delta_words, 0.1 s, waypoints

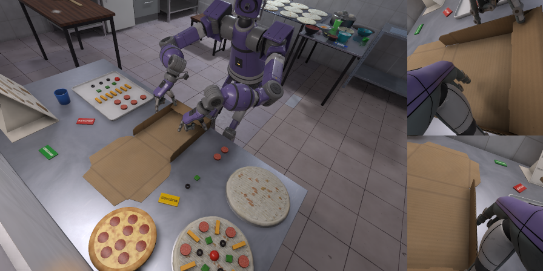R -106 704 835, 18 97 -13, -83 8 -56, 65, tips 12 -9 123, 19 98 126, 6 44 74, -10 40 66. L 39 712 706, 20 98 0, 98 -20 0, 76, tips 15 12 123, 16 -114 120, 6 -43 74, -10 -40 66. Base. Camera 759, 9 72 68, 99 -12 0

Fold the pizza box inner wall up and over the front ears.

R right 1 down 6 away 1 tipleft 1 close 1t501501500i501499500m500500500r500500500 L right 2 up 30 away 7 ccw 6 tipleft 7 close 4t500500500i500508503m500500500r500500499 B500500500
